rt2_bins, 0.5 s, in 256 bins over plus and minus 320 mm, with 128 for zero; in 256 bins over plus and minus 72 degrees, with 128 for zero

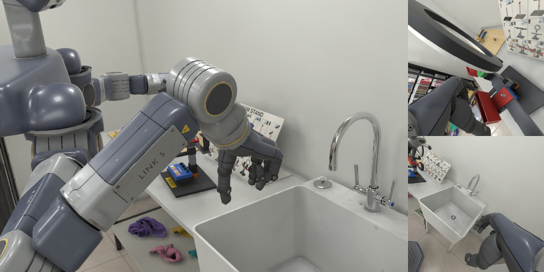R 348 -330 496, -8 16 -98, 90 43 0, 55, tips 15 12 124, 23 82 126, 6 82 125, -10 40 66, -22 39 59. L 453 600 282, -32 -2 -95, 7 -100 0, 61, tips 15 5 124, 15 -98 126, 6 -43 74, -10 -40 65, -21 -39 59. Base. Camera 138 -912 828, 24 90 -36, 96 -28 -8

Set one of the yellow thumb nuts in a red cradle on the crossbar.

0 128 128 128 128 128 128 108 128 128 128 128 128 128 128 128 128 128 128 128 128 128 128 128 128 142 128 128 128 92 128 128 128 128 128 128 128 128 128 128 128 128 128 128 128 128 128 128
